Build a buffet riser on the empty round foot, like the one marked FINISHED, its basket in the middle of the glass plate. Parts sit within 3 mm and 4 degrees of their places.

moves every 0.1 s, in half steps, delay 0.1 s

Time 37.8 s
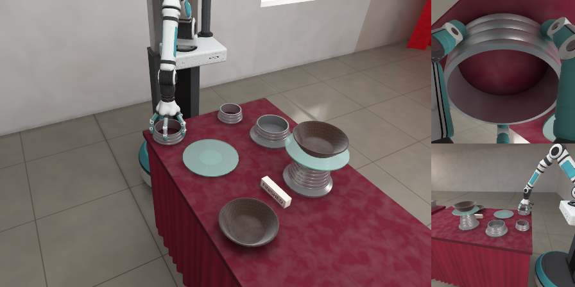C539 R454727555499599487553490416131t500426648i570477648m543559648r457560649l431477648e458585626

R499480503
R504460500
R528448503
R555446505
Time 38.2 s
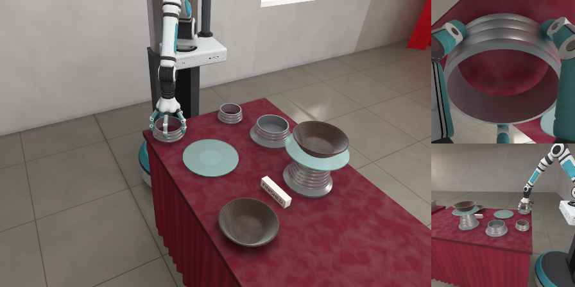C539 R458719555499599487553489416131t500426648i570477648m543559648r457560649l431477648e460581630

R579454505501498502500
R594464507501496502500
R598472507
R601476508501498497500
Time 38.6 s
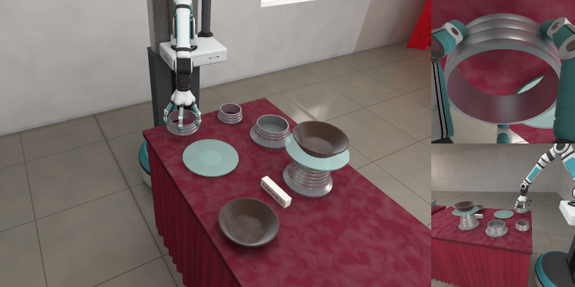C539 R476712556498599487555490417131t500426648i570477648m543559648r457560649l431477648e468578636

R601480508501500497500i449518492m468457492l550519492
R600480507
R600480507502502499500
R603482508502504499500
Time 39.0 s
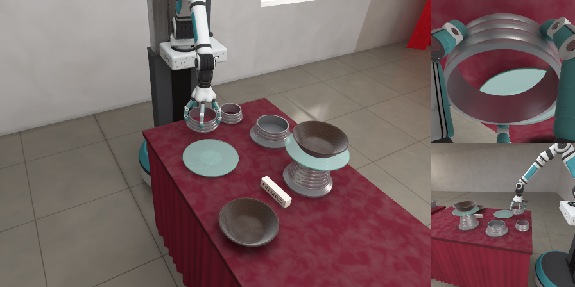C539 R501708558498599489554491416131t500426648i570477648m543559648r457560649l431477648e476578637

R603482508499504498500
R600482507499504498500
R598482507499506498500
R600482507500506500500
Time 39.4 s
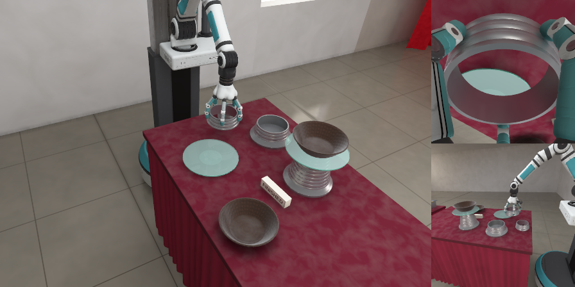C539 R524704559498599488550491414131t500426648i570477648m543559648r457560649l431477648e485580638

R601480508500506500500
R600482507499506498500
R600482507499506498500
R600482507499506498500
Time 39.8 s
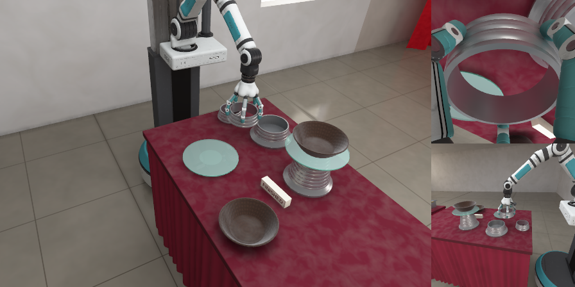C539 R544701560497599488546491412131t500426648i570477648m543559648r457560649l431477648e495584637

R598484507499504498500
R596488508499504498500
R589494507
R575502505
